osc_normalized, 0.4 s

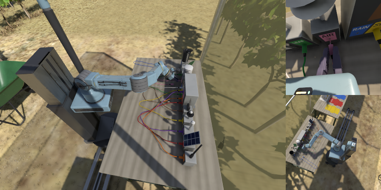R 733 120 53, 76 -14 -64, -18 -98 0, 10. Camera 492 -643 812, -4 63 -77, 100 0 -6

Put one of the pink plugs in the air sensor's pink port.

[0.120, -0.019, -0.002, 0.000, 0.000, 0.000, 1.00]
